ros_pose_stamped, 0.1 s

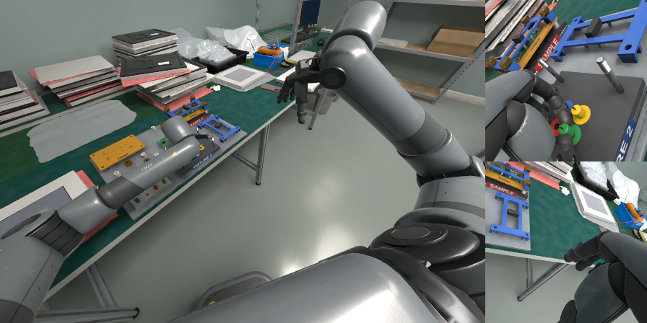R 504 -292 264, 0 0 -100, 100 0 0, 96, tips 17 -13 122, 29 106 123, 6 107 125, -18 107 121. L 653 28 37, 3 1 -100, -100 6 -3, 1, tips 17 -32 107, 25 -55 109, 6 -45 64, -13 -42 57. Base. Camera 124 -23 526, 63 -19 -75, -29 -96 0
right_pose: {position: {x: 0.5041, y: -0.2919, z: 0.2641}, orientation: {x: -0.707, y: -0.707, z: 0.000, w: 0.000}}
right_gripper: {position: 0.0960}
right_thumb: {thumb_x: 0.0168, thumb_y: -0.0127, thumb_z: 0.1219}
right_index: {index_x: 0.0291, index_y: 0.1060, index_z: 0.1235}
right_middle: {middle_x: 0.0056, middle_y: 0.1070, middle_z: 0.1246}
right_ring: {ring_x: -0.0180, ring_y: 0.1068, ring_z: 0.1211}
left_pose: {position: {x: 0.6530, y: 0.0282, z: 0.0366}, orientation: {x: -0.685, y: 0.728, z: -0.008, w: 0.013}}
left_gripper: {position: 0.0015}
left_thumb: {thumb_x: 0.0168, thumb_y: -0.0321, thumb_z: 0.1069}
left_index: {index_x: 0.0247, index_y: -0.0554, index_z: 0.1089}
left_middle: {middle_x: 0.0056, middle_y: -0.0447, middle_z: 0.0641}
left_ring: {ring_x: -0.0135, ring_y: -0.0419, ring_z: 0.0571}
base: {forward: 0.0000, left: 0.0000, turn_left: 0.000}

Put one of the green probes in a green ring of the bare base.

right_pose: {position: {x: 0.5045, y: -0.2918, z: 0.2640}, orientation: {x: -0.707, y: -0.707, z: 0.000, w: 0.000}}
left_pose: {position: {x: 0.6532, y: 0.0280, z: 0.0332}, orientation: {x: -0.686, y: 0.728, z: -0.008, w: 0.013}}
left_gripper: {position: 0.0000}
left_thumb: {thumb_x: 0.0183, thumb_y: -0.0377, thumb_z: 0.1048}
left_index: {index_x: 0.0248, index_y: -0.0501, index_z: 0.1063}
left_middle: {middle_x: 0.0056, middle_y: -0.0448, middle_z: 0.0641}
left_ring: {ring_x: -0.0132, ring_y: -0.0411, ring_z: 0.0576}
